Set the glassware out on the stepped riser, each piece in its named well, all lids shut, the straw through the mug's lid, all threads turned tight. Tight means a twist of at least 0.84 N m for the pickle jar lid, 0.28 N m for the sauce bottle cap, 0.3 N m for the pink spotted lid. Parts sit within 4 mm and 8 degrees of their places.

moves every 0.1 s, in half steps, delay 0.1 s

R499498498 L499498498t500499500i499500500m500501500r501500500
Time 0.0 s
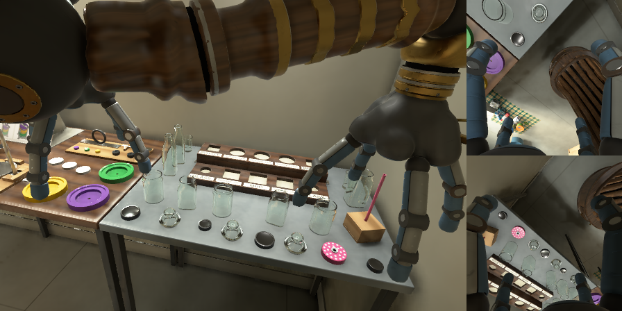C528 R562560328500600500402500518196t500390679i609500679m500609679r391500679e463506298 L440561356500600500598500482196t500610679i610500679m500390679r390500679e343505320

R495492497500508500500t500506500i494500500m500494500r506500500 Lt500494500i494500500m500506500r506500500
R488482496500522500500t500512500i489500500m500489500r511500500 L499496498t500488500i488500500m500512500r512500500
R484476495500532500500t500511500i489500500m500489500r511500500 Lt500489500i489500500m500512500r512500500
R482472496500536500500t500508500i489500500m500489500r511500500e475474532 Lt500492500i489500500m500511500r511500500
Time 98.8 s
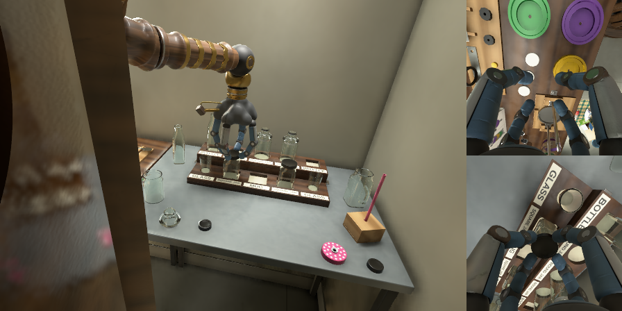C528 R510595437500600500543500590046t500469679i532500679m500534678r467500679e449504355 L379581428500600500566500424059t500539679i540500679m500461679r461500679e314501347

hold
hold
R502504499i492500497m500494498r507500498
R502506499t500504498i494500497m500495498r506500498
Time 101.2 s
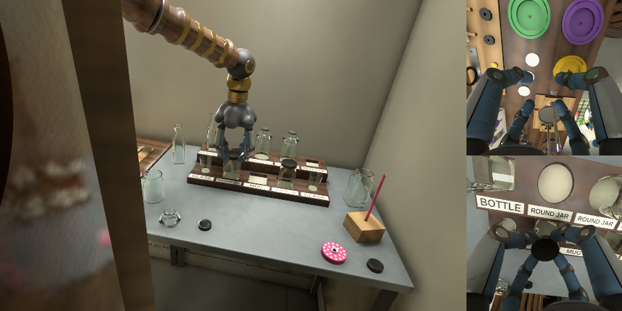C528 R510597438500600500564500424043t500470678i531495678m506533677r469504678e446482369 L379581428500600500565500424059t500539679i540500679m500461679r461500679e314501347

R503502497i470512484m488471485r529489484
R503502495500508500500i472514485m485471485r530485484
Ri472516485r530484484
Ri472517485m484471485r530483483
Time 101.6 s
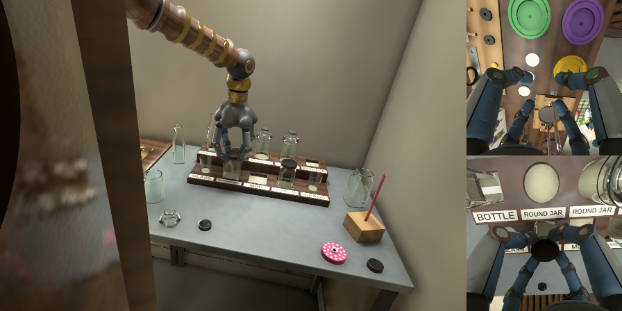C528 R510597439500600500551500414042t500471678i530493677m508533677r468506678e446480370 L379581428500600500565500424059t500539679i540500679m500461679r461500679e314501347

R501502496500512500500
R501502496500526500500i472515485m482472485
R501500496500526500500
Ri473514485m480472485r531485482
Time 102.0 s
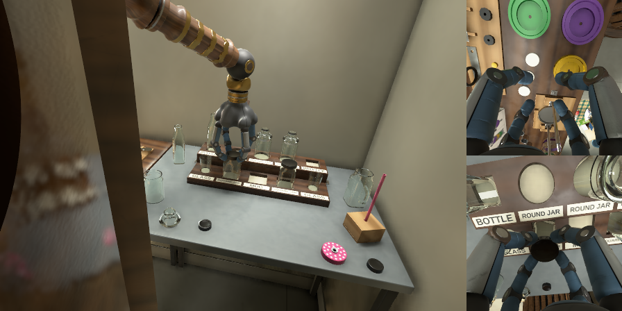C528 R510597438500600500543500410042t500471678i530497677m508532677r467504678e446480370 L379581428500600500565500424059t500539679i540500679m500461679r461500679e314501347

R501500496501508502500
Rt501520489i474515485m478472484r532483481
Rt501519490i475512486m480472485r532486482
R499500496500504500500t500509496i488504495m491486494r516496494
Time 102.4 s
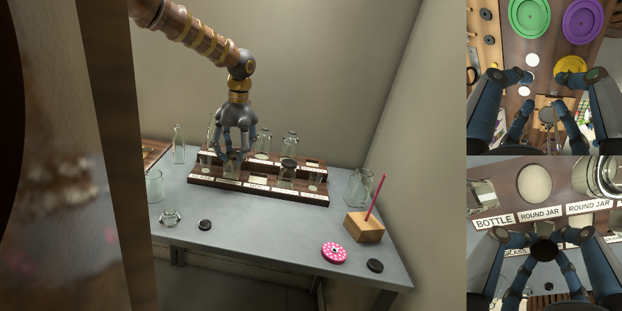C528 R510597438500600500542500409042t500471678i530498677m508532677r467503679e446479371 L379581428500600500565500424059t500539679i540500679m500461679r461500679e314501347

R499498496500498500500t500499500i500499500m501500500r501500500
R501498496500498500500i501500500m500501500r499500500
Rt500499500i501500500m499501500r498499500
R501500497500502500500t500499500i501501500m498502500r498499500
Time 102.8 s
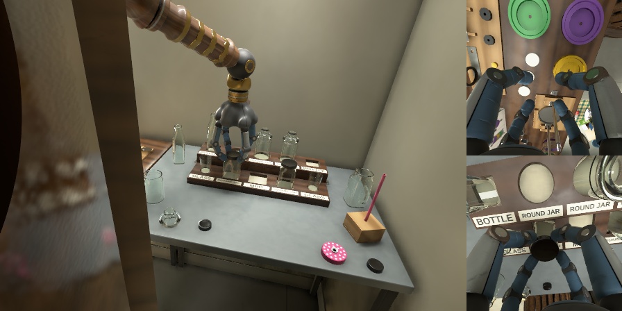C528 R510597438500600500544500410046t500468678i533497678m510534678r466504679e446480371 L379581428500600500565500424059t500539679i540500679m500461679r461500679e314501347

Rt500499500r498499500
Ri501503500m495502500r501497499
R501498497500502500500t500504500m491502501r506496499
R501498497500506500500r505497500
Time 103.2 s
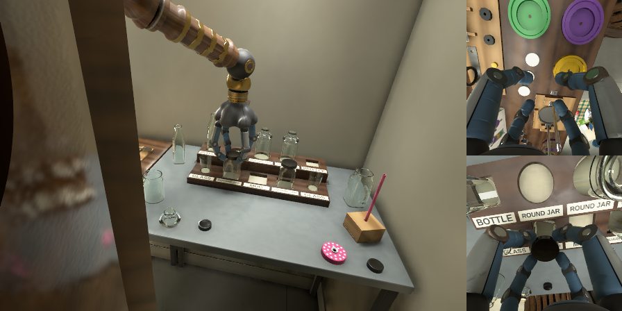C528 R510597438500600500544500410050t500467678i534498678m506536678r465502679e446480371 L379581428500600500566500424059t500539679i540500679m500461679r461500679e314501347

Rt500499500i500501500r500499500e504494507
R503500497t500501499i494501498m499496499r503500498
R503500497500494500500t500505497i490501496m500492497r508500496
R501498497500482500500t500507497i489501496m500490496r510499495
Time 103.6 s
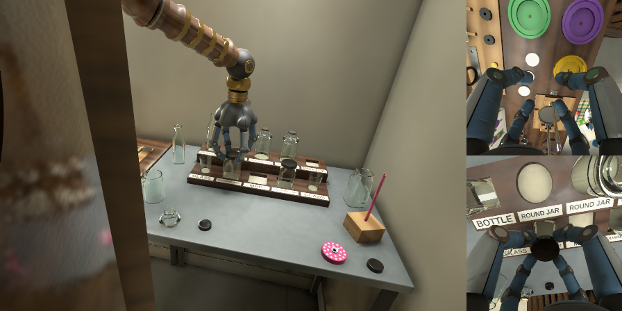C528 R510597438500600500542500409048t500468678i534499678m500536678r467500678e446479371 L379581428500600500566500424059t500539679i540500679m500461679r461500679e314500347

R501498497500474500500r510500496
R501498497502476499500
R501498497501484502500
R501498497501492502500
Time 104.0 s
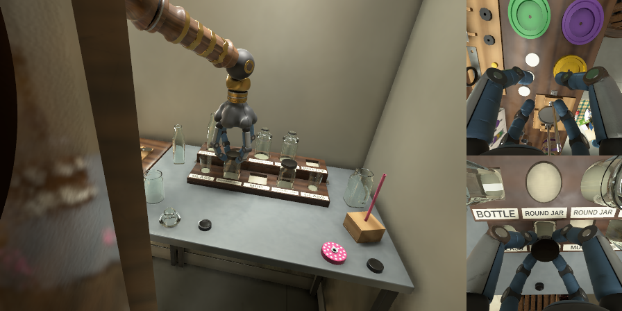C528 R510597438500600500556500417046t500470678i533499678m500535678r467500678e446481370 L379581428500600500565500424059t500539679i540500679m500461679r461500679e314501347

R502498499500498500500
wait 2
Rt500505498i491500496
R503496497t500502499i496500499m500496499r504500499
Rt500499500i500500501m500501500r499500500
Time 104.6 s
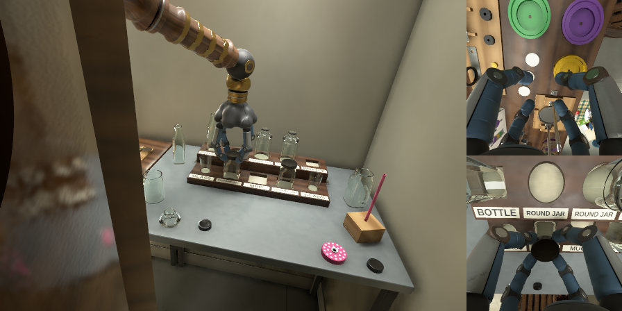C528 R510597438500600500558500418046t500470678i533499678m500535678r467500678e446481370 L379581428500600500565500424059t500539679i540500679m500461679r461500679e314501347

R501496497i501500500
Rt500499500i501500500m500502500r498500500
R501496497t500498500i502500499m500502500r498500500
R501492497t500497500i503500500m500503500r497500500
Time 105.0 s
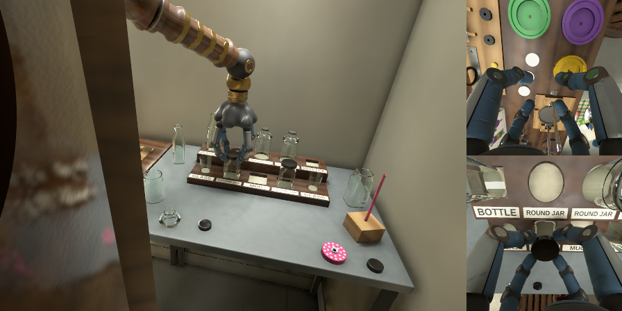C528 R510597438500600500558500418049t500468678i535499679m500537678r465500678e446481370 L379581428500600500565500424059t500539679i540500679m500461679r461500679e314501347

R496476495500496500500t500489500i509500500m500509500r491500500
R488458489500490500500t500488500i510501500m500510500r490500500
R470456480500478500500i508501500m500507500
R452464470500466500500t500495501m500502501e459482465
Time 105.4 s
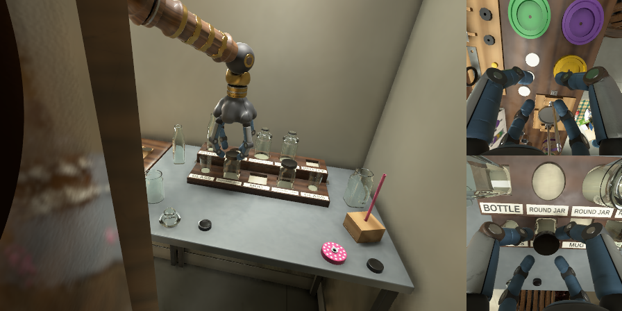C528 R509592437500600500561500421066t500458678i542499678m500544678r458500678e443478368 L379581428500600500565500424059t500539679i540500679m500461679r461500679e314501347

R433480457500452500500m500500501e451490447
R419494447500442500500i501500500r499500500
R406508441500434500500
R399514439498428501500
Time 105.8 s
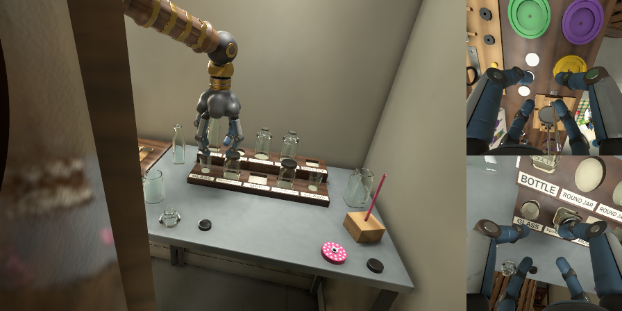C528 R495587429500600500584500446074t500453679i546500679m500547679r454500678e432476356 L379581428500600500566500424059t500539679i540500679m500461679r461500679e314500347

R398516435498426501500
R398516435500426500500e461518403
R401518436500428500500
R404516441499432503500
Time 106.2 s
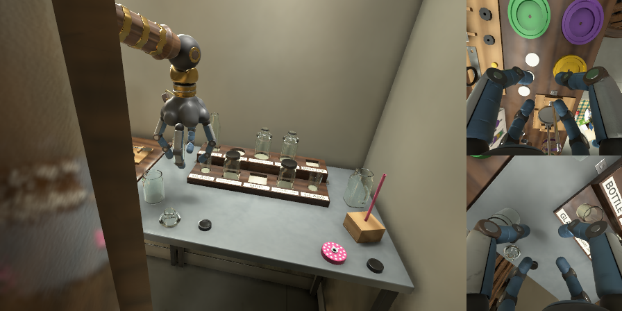C528 R472591416501600500600499499074t500453679i546500679m500546679r454500679e421481333 L379581428500600500565500424059t500539679i540500679m500461679r461500679e314501347

R425512451499446503500
R449508467500462500500
R475504483500480500500
hold
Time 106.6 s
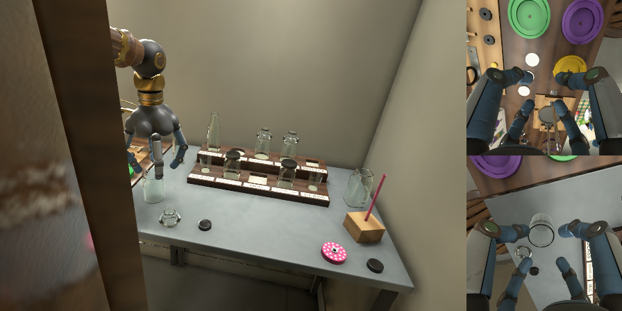C528 R455594405501600500592499539074t500453679i546500679m500546679r454500679e417484316 L379581428500600500565500424059t500539679i540500679m500461679r461500679e314501347

hold
hold
R497512499t500504500i498500500m500497500r502500500
R496524499t500506500i496500500m500495500r504500500
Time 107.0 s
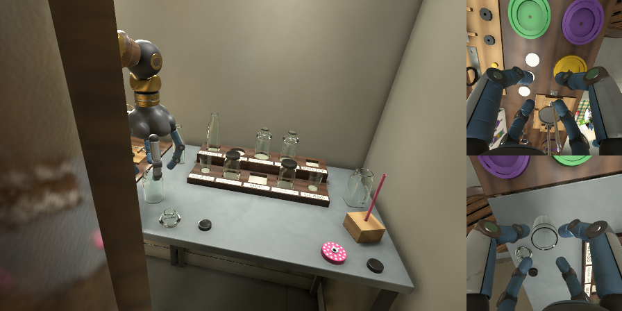C528 R454594405500600500591500542074t500453679i546500679m500546679r454500679e417484315 L379581428500600500565500424059t500539679i540500679m500461679r461500679e314501347

R496528501t500506500m500495500
R500524500t500506500i496500501m500495500r504500501
R502518499t500506500i496500501m500495500r504500501
R502512499t500506500i495500500m500495500r505500500
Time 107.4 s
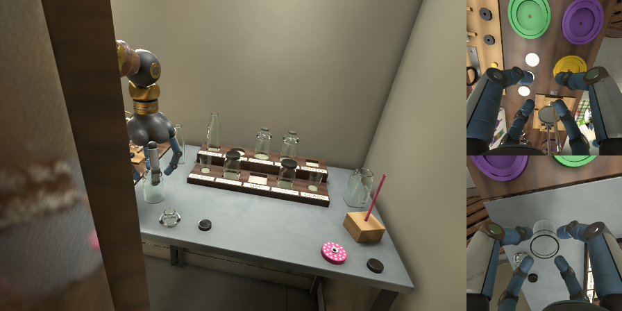C528 R453600405500600500591500542062t500460679i542500679m500541679r458500679e419487316 L379581428500600500566500424059t500539679i540500679m500461679r461500679e314501347

Rt500506500i494500500m500494500r506500500
R501500497t500506500i494500500m500494500r506500500
Rt500500499i494500500m500498500r506500500
Rt500499499i494500499m500499499r506500499
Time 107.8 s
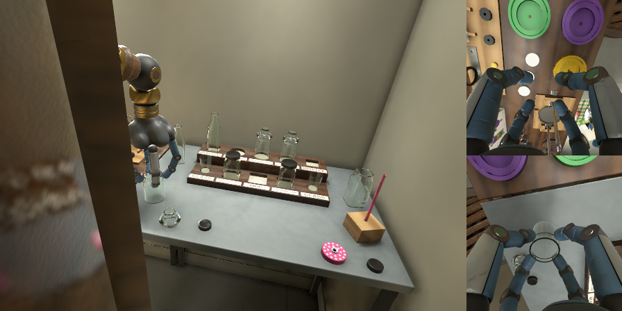C528 R453601406500600500591500542051t500466680i536500679m500536680r464500679e419488316 L379581428500600500565500424059t500539679i540500679m500461679r461500679e314501347

Rt500505498i496500498m500494498r504500498
R501496497t500511496i490500495m500488495r510500495
R504484499t500514495i482500492m500481492r517500492e497486509
R508466504t500514494i481500491m500479491r519500491
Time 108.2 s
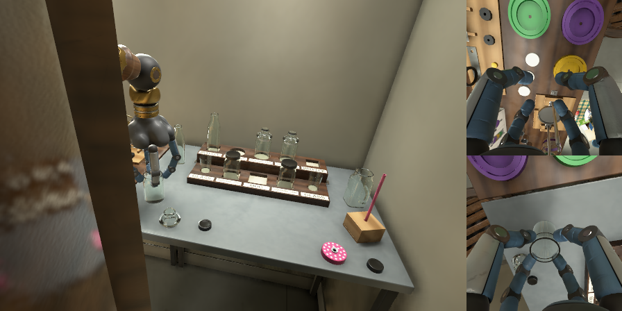C528 R453601405500600500591500542049t500468679i534500679m500536679r466500679e419488316 L379581428500600500565500424059t500539679i540500679m500461679r461500679e314501347

R523450518
R541444535i482499492
R560446554
R575450567
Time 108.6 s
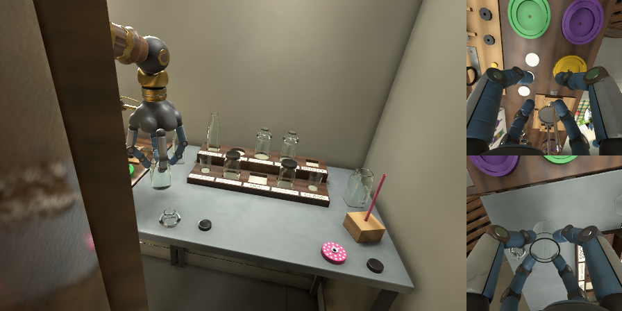C528 R457592410500600500591500542048t500468679i533501679m499535679r466500679e418484320 L379581428500600500565500424059t500539679i540500679m500461679r461500679e314500347

R584454573
R584456573e536492595
R581456572e540488594
R581454572e543486591
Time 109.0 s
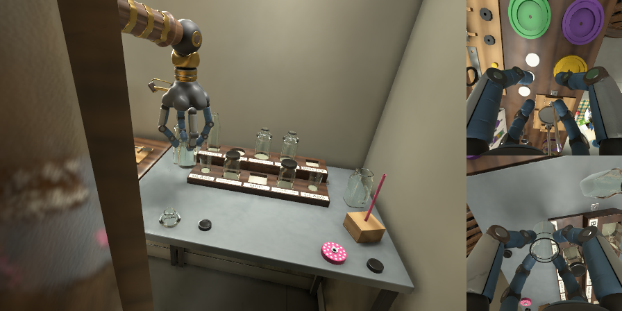C528 R474582425500600500591500542048t500468679i533501679m499535679r466500679e424483338 L379581428500600500565500424059t500539679i540500679m500461679r461500679e314500347

R584456573
R584460573t500514494m501480491r518501492
R581468572
R578476569
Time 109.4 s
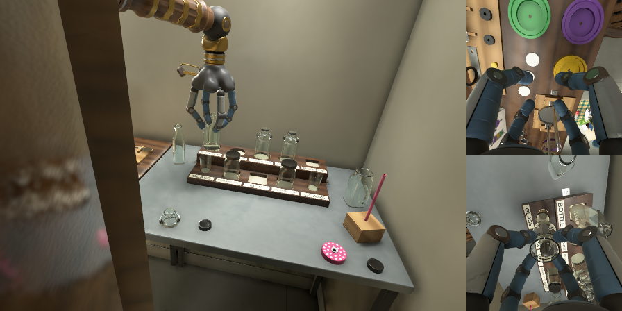C528 R494572444500600500591500542047t500468679i533501679m499535679r466500679e435480358 L379581428500600500566500424059t500539679i540500679m500461679r461500679e314501347

R569488561e562492570
R558498552
R548510541
R541520533
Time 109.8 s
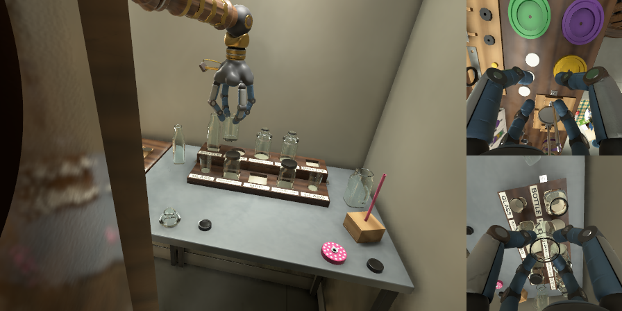C528 R508571457500600499591500542047t500468679i533501679m499535679r466500679e448479373 L379581428500600500565500424059t500539679i540500679m500461679r461500679e314501347

R532534527
R525544519
R516550509
R508544504e526518508
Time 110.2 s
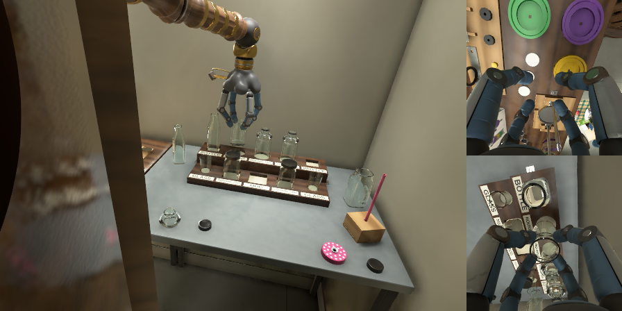C528 R514579463500600499591500542047t500468679i533501679m500535679r466500679e457483379 L379581428500600500565500424059t500539679i540500679m500461679r461500679e314501346

R504526499
Rm501480491r518502492
hold
hold
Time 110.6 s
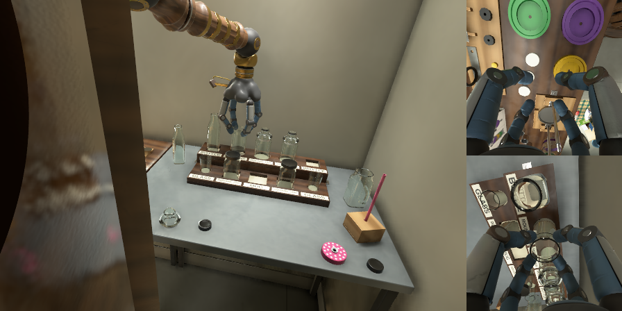C528 R515585464500600500591500542047t500468679i533501679m500535679r466500679e460485379 L379581428500600500565500424059t500539679i540500679m500461679r461500679e314500346

R499510498
R499520498
R501522497
R501518497
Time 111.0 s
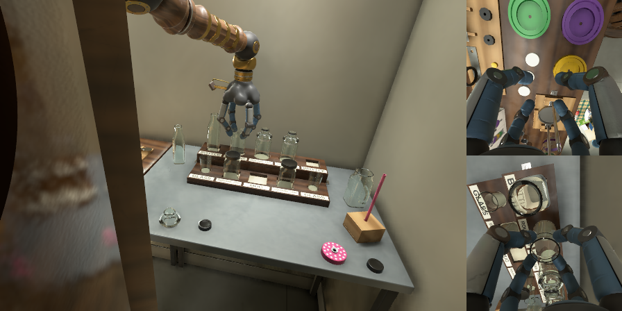C528 R514587464500600500591500542047t500468679i533501679m500535679r466500679e461486379 L379581428500600500565500424059t500539679i540500679m500461679r461500679e314500346

R501510497
hold
R501500497
hold
Rt500511496i487500495m501484494r513501495
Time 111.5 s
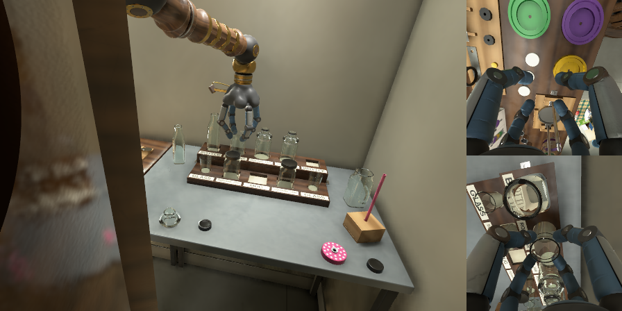C528 R514589464500600500591500542048t500468679i534501679m500535679r466501679e462488379 L379581428500600500565500424059t500539679i540500679m500461679r461500679e314500346

Rt500504498i495500498m500494498r505500498
R501498497t500499500i501500500m500501500r499500500
Rt500499500i501500500m500501500r499500500
Rt500498500i501500500m500501500r498500500
R501498497t500498500i502500500m500502500r498500500
R501492497t500493500i505500500m500505500r495500500
R499470498t500494500
R495446497i503499500m500502500r498500500e485472505
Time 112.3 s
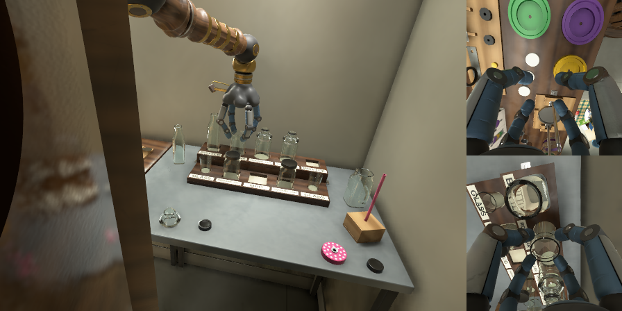C528 R514588464500600500591500542059t500462679i538501679m500540680r461500679e461488379 L379581428500600500565500424059t500539679i540500679m500461679r461500679e314500346

R487430498500498500500m500499500e479464505
R474426498e475464500
R457432498498496501500e470466491
R442442496498494501500
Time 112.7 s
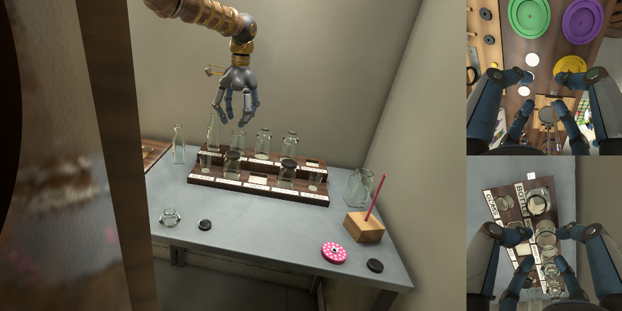C528 R510573464500600501590500543061t500460679i540500679m500541680r460500679e455481378 L379581428500600500566500424059t500539679i540500679m500461679r461500679e314500346

R427456495500492500500
R410468496500490500500
R396484497498490501500e466488474
R387496498498490501500e468488473
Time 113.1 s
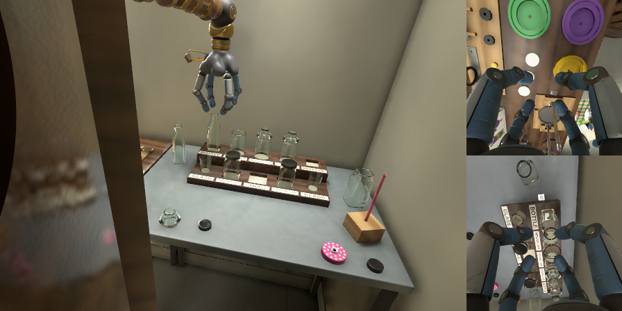C528 R492565463500600500587500549061t500460679i540500679m500540680r460500679e446476372 L379581428500600500566500424059t500539679i540500679m500461679r461500679e314500347

R389510497500490500500e471496472
R401520495500490500500
R422536494501492502500
R442546496501494502500
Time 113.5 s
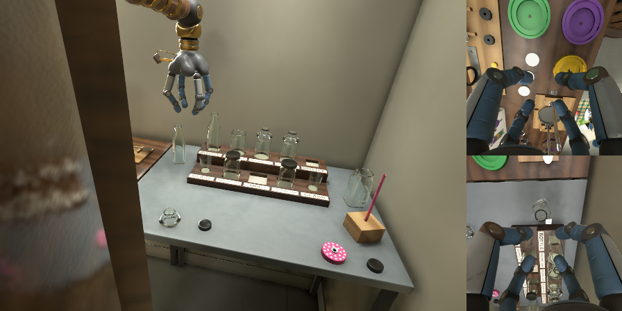C528 R469568463501600500583500555061t500460679i540500679m500540679r460500679e439475366 L379581428500600500566500424059t500539679i540500679m500461679r461500679e314501347

R466552499
R485546499
R497528497
hold
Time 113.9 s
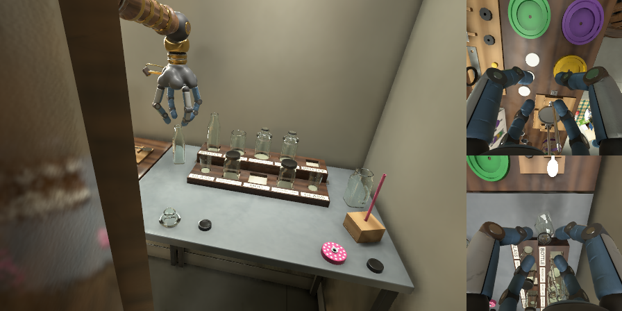C528 R461579463500600499582500557061t500460679i540500679m500540679r460500679e440480364 L379581428500600500565500424059t500539679i540500679m500461679r461500679e314501347

hold
hold
hold
hold
R504498499
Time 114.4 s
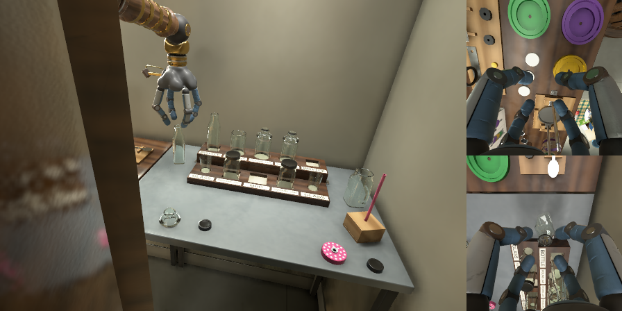C528 R461579463500600500582500557061t500460679i540500679m500540679r460500679e440481364 L379581428500600500566500424059t500539679i540500679m500461679r461500679e314501347

hold
hold
hold
R503498497500478500500t500505500i495500500m500495500r505500500e506498506
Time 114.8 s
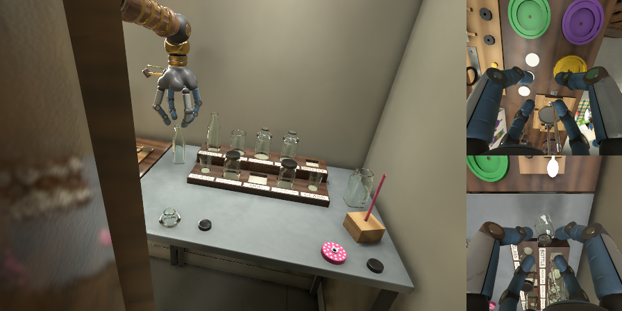C528 R462579463500600500582500557061t500460679i540500679m500540679r460500679e441481364 L379581428500600500565500424059t500539679i540500679m500461679r461500679e314501347

R503498497500458500500
R503498497500454500500t500502499i497500499m500496498r502500499
R503498497500458500500t500505498i491500497m500490496r508500497
R501498497501476502500t500501500i499500500m500499500r501500500
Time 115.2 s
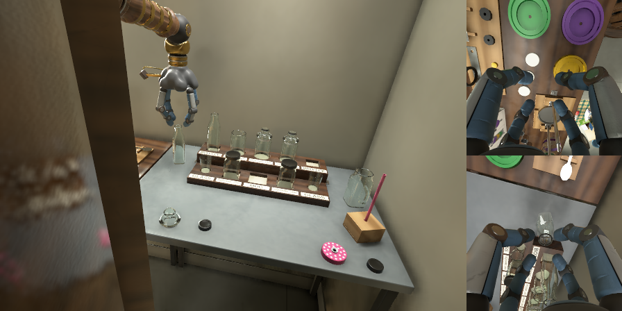C528 R462579463500600500563500577052t500464678i536500679m500535678r464500678e441482364 L379581428500600500565500424059t500539679i540500679m500461679r461500679e314500347

R501498497501492502500t500501501
hold
hold
R499512498t500503500i497500500m500497500r502500500
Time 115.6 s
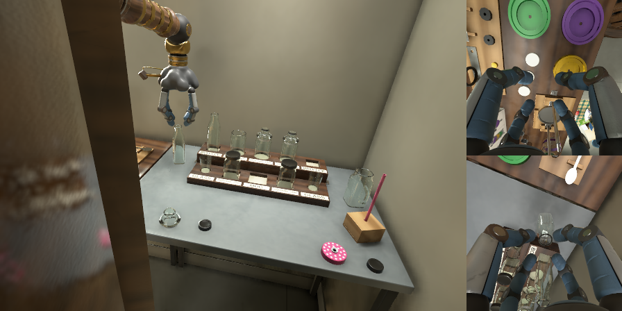C528 R462579463500600500558500582050t500465679i534500679m500534679r466500679e441482364 L379581428500600500565500424059t500539679i540500679m500461679r461500679e314500347

R496526499t500505500i495500500m500495500r505500500
R496532501t500505500i495500500m500495500e516510511
R497528499t500505500i495500500m500495500r505500500e515508512
R499520498t500505500i495500500m500495500r505500500
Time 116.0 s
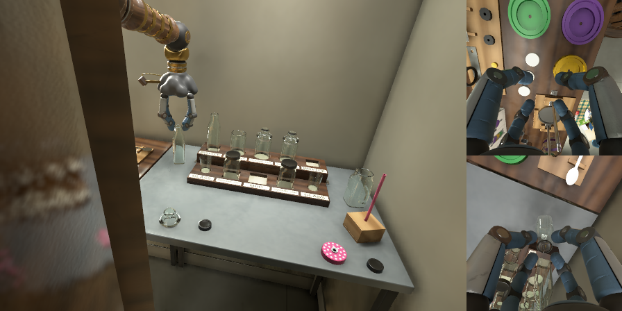C528 R461585463500600500558501582040t500470679i530500679m500530679r470500679e443484364 L379581428500600500565500424059t500539679i540500679m500461679r461500679e314501347

R501512497t500505500i495500500m500494500r505500500
Rt500505500i495500500m500494500r505500500
Rt500505500i494500500m500494500r505500500
Rt500505500i494500500m500494500r505500500
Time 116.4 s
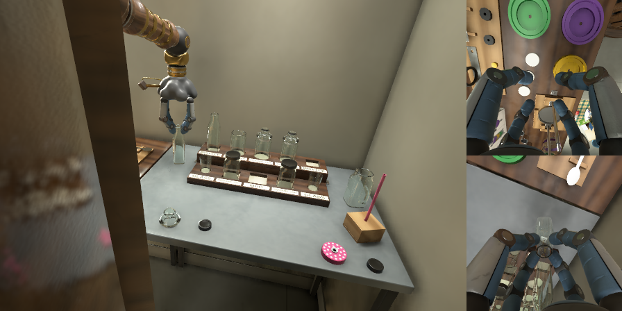C528 R461587463500600500558501582028t500477679i524500679m500524679r475500679e444486365 L379581428500600500565500424059t500539679i540500679m500461679r461500679e314501347

Rt500500499i494500500m500499500r505500500
Rt500504498i495500497m500494497r504500498
R503496497t500509495i489500493m500487493r511500494
R503480497t500513494i483500490m500481490r517500490
R503456497t500513493i482500490m500480489r518500490
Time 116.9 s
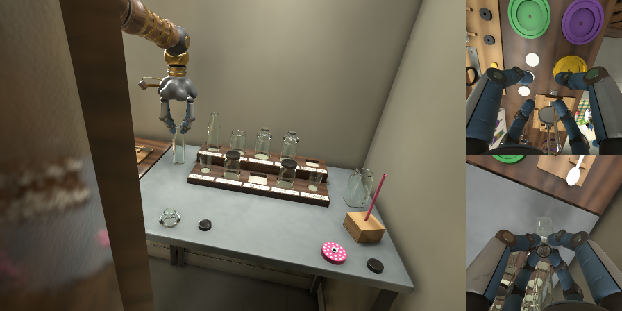C528 R461587463500600500558500582025t500478679i522500679m500522680r477500679e444486365 L379581428500600500565500424059t500539679i540500679m500461679r461500679e314501347

R504426499
R508404497r517499490e480454503
R513396496499502498500e480450504
R520398496e485452507
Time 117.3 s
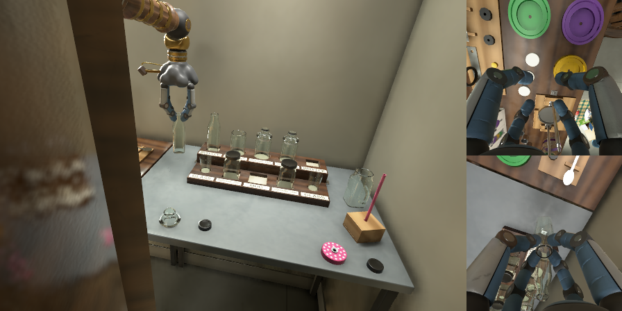C528 R461573463499600500558500582023t500479679i521499679m500521679r478501679e439479363 L379581428500600500565500424059t500539679i540500679m500461679r461500679e314500347

R526404496500502500500e489454510
R532410495500502500500
R539420495497504499500
R544428494
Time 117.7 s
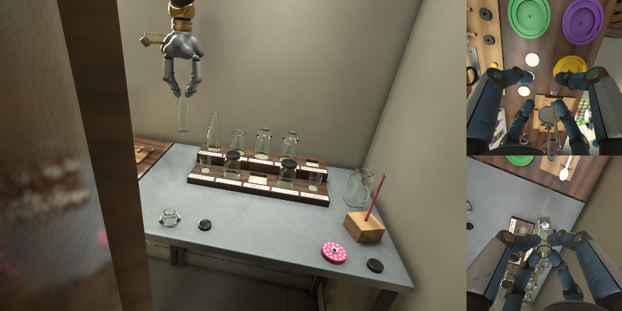C528 R465555463499600501559500581023t500479679i521499679m500521679r478501678e435469363 L379581428500600500565500424059t500539679i540500679m500461679r461500679e314501347

R552434493500504500500
R559436493500506500500e509468520
R564446491498506501500i482502490r516498491e515472525
R571456491500506500500e520480529
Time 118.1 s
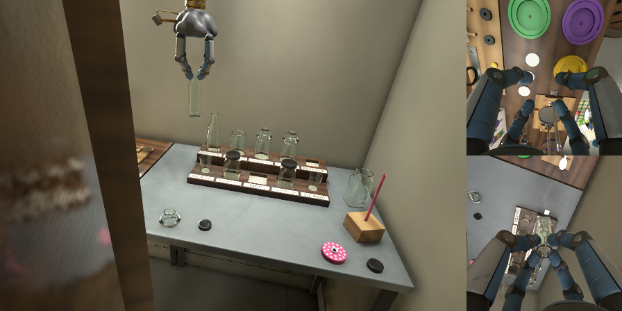C528 R477538462500600500562500579023t500479679i521499679m500521679r478501678e435463366 L379581428500600500565500424059t500539679i540500679m500461679r461500679e314501347

R581466490499506498500e525490530
R589470489499508498500e527490531
R595480487500508500500e533494535
R595488487500508500500e538498538
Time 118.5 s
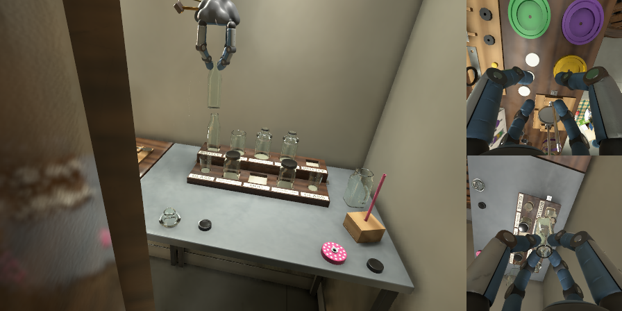C528 R494530460500600500566500575023t500479679i521500679m500521679r478500678e439459371 L379581428500600500565500424059t500539679i540500679m500461679r461500679e314500347

R597496486500508500500e542506538
R601502487499508498500e548506541
R611510486499510498500e554510543
R619516485500510500500e564514546
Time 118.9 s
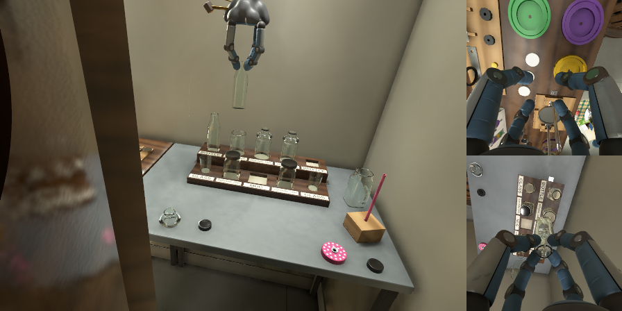C528 R515529458500600500570500571023t500479679i521500679m500521679r478500678e447459379 L379581428500600500565500424059t500539679i540500679m500461679r461500679e314501347

R626520485500510500500e573516549
R628520485500512500500e577514548
R628518485499512498500e580514545
R626520485501510497500e584514542
